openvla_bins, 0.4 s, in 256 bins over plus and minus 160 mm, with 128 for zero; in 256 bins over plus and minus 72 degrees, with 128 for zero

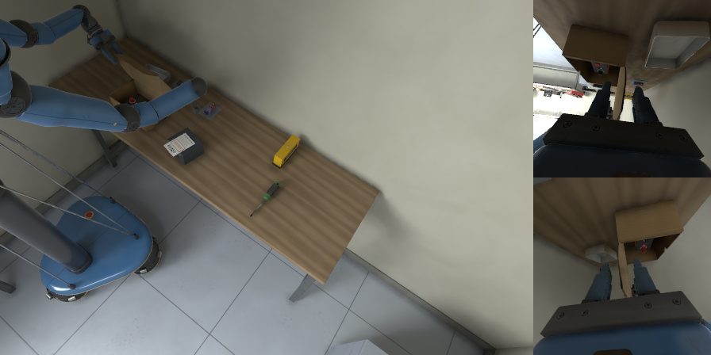R -417 -370 1427, -66 -7 75, -58 68 -45, 40. L -696 -557 1505, 54 73 41, 58 -68 45, 40. Base. Camera 1251, 10 -51 -86

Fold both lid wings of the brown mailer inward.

132 127 129 128 128 128 0 133 128 127 128 128 128 0 128 128 128
